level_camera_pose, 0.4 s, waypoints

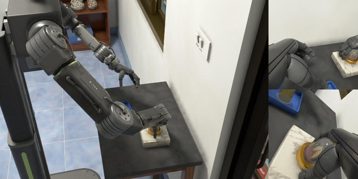R 94 1041 1028, 1 100 -2, 5 2 100, 63, tips 12 2 105, 18 76 105, 2 78 105, -10 77 102, -23 77 91. L -21 936 1211, 17 73 -66, -97 1 -24, 60, tips 13 -3 105, 17 -75 106, 3 -76 105, -11 -76 103, -23 -77 91. Base. Camera 1088, 0 62 79, 100 0 0
R523760507501600498505502600063t500500500i500500500m500500500r500500500l500500500 L495734553517573434403501476060t500500500i500500500m500500500r500500500l500500500 B500500500

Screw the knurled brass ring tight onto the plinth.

R523760508500600500434500576062i500499500m502498500 L495734553518573434403501474061t500501500 B500499500
